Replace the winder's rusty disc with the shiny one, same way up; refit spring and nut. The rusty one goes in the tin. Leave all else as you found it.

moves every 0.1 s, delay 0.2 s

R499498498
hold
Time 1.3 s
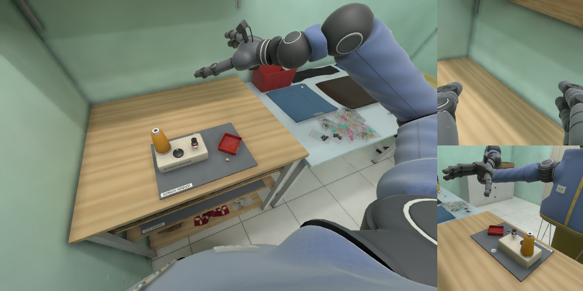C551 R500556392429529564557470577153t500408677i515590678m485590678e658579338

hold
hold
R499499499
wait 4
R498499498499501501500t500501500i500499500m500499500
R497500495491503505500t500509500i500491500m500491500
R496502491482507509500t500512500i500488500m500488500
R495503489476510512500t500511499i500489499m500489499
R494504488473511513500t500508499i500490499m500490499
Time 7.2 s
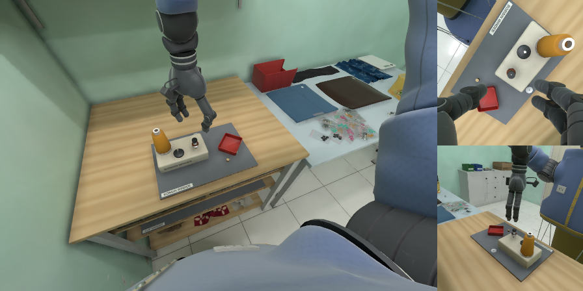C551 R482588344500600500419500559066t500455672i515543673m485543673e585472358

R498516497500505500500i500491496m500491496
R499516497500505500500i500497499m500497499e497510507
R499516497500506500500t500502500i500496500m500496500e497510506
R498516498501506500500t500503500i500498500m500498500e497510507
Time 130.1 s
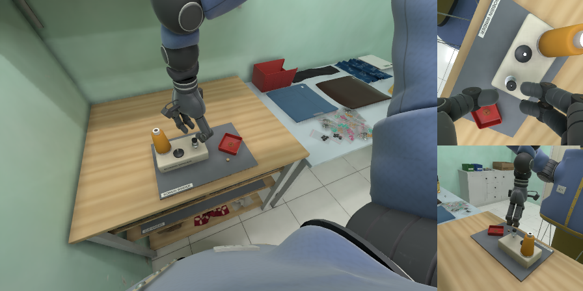C551 R481596342496600505424494565044t500466661i515532663m485533663e585470357

R500471497512483505500
R499474498510487504500t500499501i500501500
R500477498508491503500t500500499e518491486
R499482498505495502500t500500499e513492489
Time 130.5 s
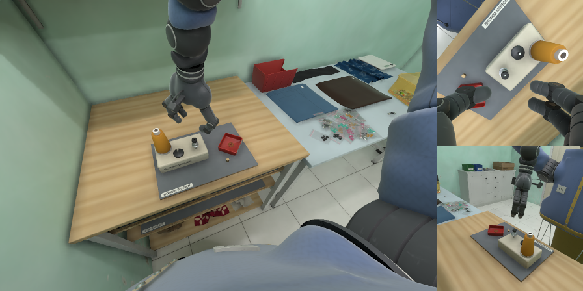C551 R481584342485597520411478541059t500459667i515540669m485540669e593464350

R499486498502497500500t500499500
R499492499
R499497499500500500500
hold
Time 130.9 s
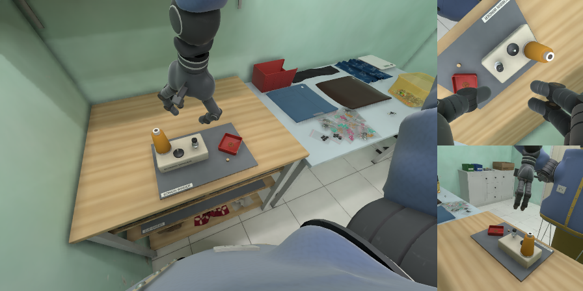C551 R481577342481595525409474532060t500458667i515541669m485540669e596461347

R500499499
hold
hold
hold
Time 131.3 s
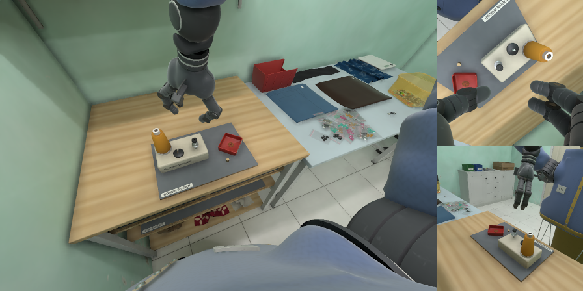C551 R481577342481595525409473533060t500458667i515541669m485540669e597461347

hold
hold
hold
hold
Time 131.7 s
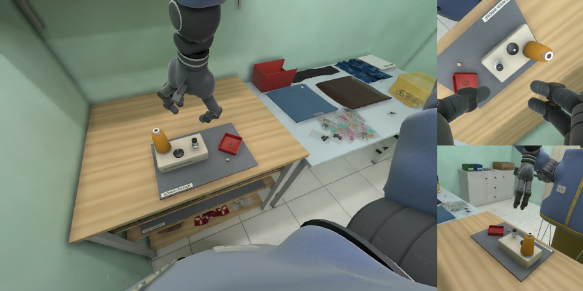C551 R481577342481595525409473533060t500458667i515541669m485540669e597461347

hold
hold
hold
hold
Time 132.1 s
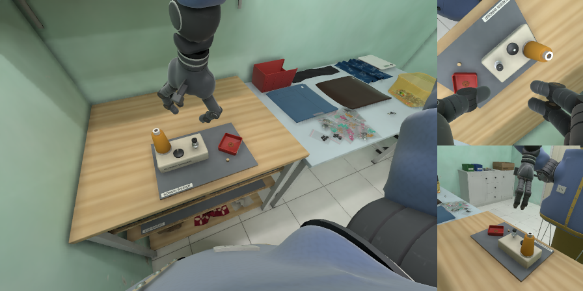C551 R481577342481595525409473533060t500458667i515541669m485540669e597461347

done
